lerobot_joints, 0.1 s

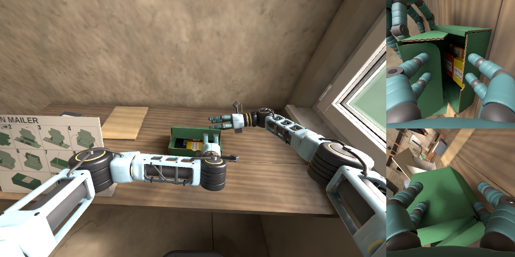R joints 69 28 -85 40 -18 69 -144, 617 -94 104, 8 96 -26, 62 -25 -74, 83, tips 19 -50 131, 19 49 131, -19 48 131, -19 -50 131. L joints 64 10 -91 106 8 -92 89, 493 -65 97, 82 -6 -57, -57 5 -82, 59, tips 19 34 131, 19 -41 131, -19 -41 131, -19 34 131. Torso joints 660. Base. Head 0 45. Camera 136 -1 562, 70 0 -71, 0 -100 0
{"right_j1.pos": 68.8, "right_j2.pos": 28.2, "right_j3.pos": -85.2, "right_j4.pos": 40.2, "right_j5.pos": -17.7, "right_j6.pos": 69.3, "right_j7.pos": -143.9, "right_grip.pos": 74, "right_thumb_x.pos": 18.7, "right_thumb_y.pos": -50.1, "right_thumb_z.pos": 131.1, "right_index_x.pos": 18.6, "right_index_y.pos": 49.2, "right_index_z.pos": 131.2, "right_middle_x.pos": -18.6, "right_middle_y.pos": 48.4, "right_middle_z.pos": 130.9, "right_ring_x.pos": -18.6, "right_ring_y.pos": -50.3, "right_ring_z.pos": 130.9, "left_j1.pos": 64.0, "left_j2.pos": 9.8, "left_j3.pos": -91.2, "left_j4.pos": 106.1, "left_j5.pos": 8.5, "left_j6.pos": -92.4, "left_j7.pos": 89.5, "left_grip.pos": 53, "left_thumb_x.pos": 18.6, "left_thumb_y.pos": 34.5, "left_thumb_z.pos": 131.0, "left_index_x.pos": 18.6, "left_index_y.pos": -40.7, "left_index_z.pos": 130.9, "left_middle_x.pos": -18.6, "left_middle_y.pos": -40.9, "left_middle_z.pos": 130.9, "left_ring_x.pos": -18.6, "left_ring_y.pos": 34.2, "left_ring_z.pos": 131.1, "t1.pos": 659.6, "forward.pos": 0.0, "left.pos": 0.0, "turn_left.pos": 0.0, "pan.pos": 0.0, "tilt.pos": 45.1}

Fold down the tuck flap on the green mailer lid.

{"right_j1.pos": 68.6, "right_j2.pos": 28.5, "right_j3.pos": -85.3, "right_j4.pos": 40.9, "right_j5.pos": -17.8, "right_j6.pos": 68.9, "right_j7.pos": -144.0, "right_grip.pos": 74, "right_thumb_x.pos": 18.7, "right_thumb_y.pos": -49.5, "right_thumb_z.pos": 130.7, "right_index_x.pos": 18.6, "right_index_y.pos": 49.6, "right_index_z.pos": 131.2, "right_middle_x.pos": -18.6, "right_middle_y.pos": 39.6, "right_middle_z.pos": 131.0, "right_ring_x.pos": -18.6, "right_ring_y.pos": -47.6, "right_ring_z.pos": 131.5, "left_j1.pos": 63.0, "left_j2.pos": 9.7, "left_j3.pos": -96.1, "left_j4.pos": 105.0, "left_j5.pos": -1.4, "left_j6.pos": -91.4, "left_j7.pos": 93.7, "left_grip.pos": 62, "left_thumb_x.pos": 18.6, "left_thumb_y.pos": 37.7, "left_thumb_z.pos": 131.0, "left_index_x.pos": 18.6, "left_index_y.pos": -48.0, "left_index_z.pos": 129.9, "left_middle_x.pos": -18.6, "left_middle_y.pos": -49.3, "left_middle_z.pos": 129.9, "left_ring_x.pos": -18.6, "left_ring_y.pos": 37.8, "left_ring_z.pos": 131.1, "t1.pos": 659.5, "forward.pos": 0.0, "left.pos": 0.0, "turn_left.pos": 0.0, "pan.pos": 0.1, "tilt.pos": 45.1}
